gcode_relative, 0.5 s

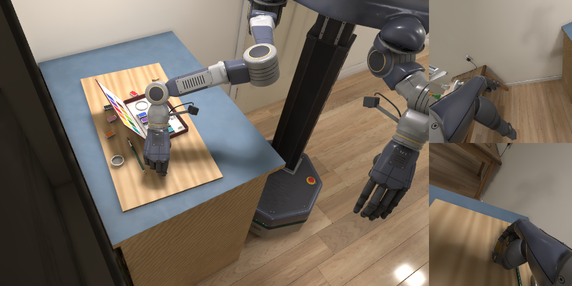R 618 -244 24, 0 0 -100, 84 54 0, 13, tips 15 27 124, 15 67 125, 6 44 72, -10 40 64, -21 39 58. L 538 282 246, 0 0 -100, -100 0 0, 96, tips 15 12 123, 21 -106 124, 4 -106 125, -13 -107 122, -28 -104 102. Base. Camera 1093 145 877, -58 -28 -76, -51 86 8

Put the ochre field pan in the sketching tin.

T1 G91 G1 X-14.4 Y-10.2 Z28.3 A0.3 B-0.3 C-3.0 S0.2
T1 M100 (thumb) 1.2 3.1 -1.5
T1 M100 (index) 0.5 -3.1 -1.4
T1 M100 (middle) 0.2 0.2 -4.7
T1 M100 (ring) 0.1 0.0 -4.3
T1 M100 (little) -0.4 0.8 -3.1
